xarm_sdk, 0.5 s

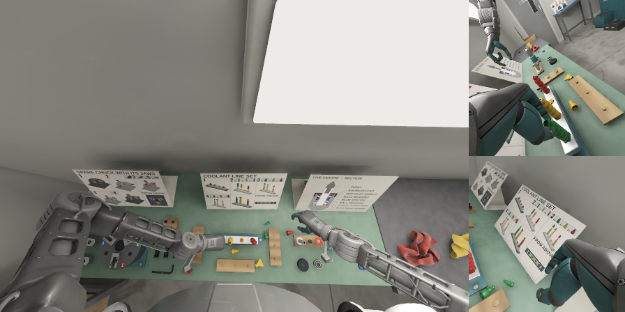R 189 -290 1025, -10 18 -98, 89 46 0, 19, tips 15 24 124, 15 70 125, 7 44 74, -10 40 66. L 101 81 955, 0 1 -100, 0 100 1, 3, tips 15 -33 124, 16 -60 126, 7 -43 70, -10 -41 62. Base. Head 0 69. Camera 216 0 1817, 36 0 -93, 0 -100 0
right.set_servo_cartesian([189.1, -290.5, 1025.0, -179.8, -12.1, 117.7])
right.set_gripper_position(164)
right.move_thumb(15.1, 23.5, 123.9)
right.move_index(15.4, 70.4, 125.0)
right.move_middle(6.7, 43.6, 73.9)
right.move_ring(-9.9, 40.5, 65.5)
left.set_servo_cartesian([101.1, 80.7, 955.2, 179.6, -0.1, -179.9])
left.set_gripper_position(31)
left.move_thumb(15.0, -33.1, 124.2)
left.move_index(16.0, -59.8, 125.6)
left.move_middle(6.6, -43.4, 69.9)
left.move_ring(-9.8, -40.6, 61.7)
base.move(0.0, 0.0, 0.0)
head.move(-0.1, 68.7)

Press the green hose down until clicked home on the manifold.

right.set_servo_cartesian([156.9, -302.5, 960.7, -179.8, -7.8, 108.2])
right.set_gripper_position(203)
right.move_thumb(15.1, 20.5, 123.9)
right.move_index(15.4, 73.4, 125.0)
right.move_middle(6.6, 43.8, 73.8)
right.move_ring(-9.9, 40.6, 64.9)
left.set_gripper_position(97)
left.move_thumb(14.8, -27.0, 124.4)
left.move_index(15.7, -66.3, 125.6)
left.move_middle(6.7, -43.4, 70.4)
left.move_ring(-9.8, -40.6, 62.7)
base.move(0.0, -0.1, 0.0)
head.move(-0.2, 68.6)
